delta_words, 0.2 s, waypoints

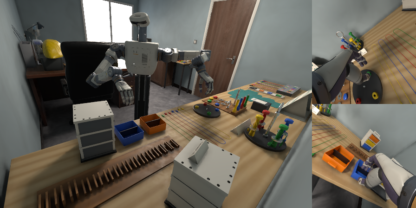R -136 390 782, 19 95 -24, 59 -31 -75, 30, tips 15 24 124, 21 69 125, 5 69 125, -12 70 122, -28 72 109. L 370 333 924, 2 100 -4, -65 4 76, 30, tips 15 -24 124, 23 -69 125, 6 -69 125, -10 -40 66, -21 -39 60. Base. Camera 1314, 4 44 90, 100 -8 0

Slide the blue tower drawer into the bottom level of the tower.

R left 12 down 19 near 49 tipnear 1 open 1t500500500m500500500l500500500 L right 0 open 1t500500500i500499500m500500500r500500500l500500499 B500500500
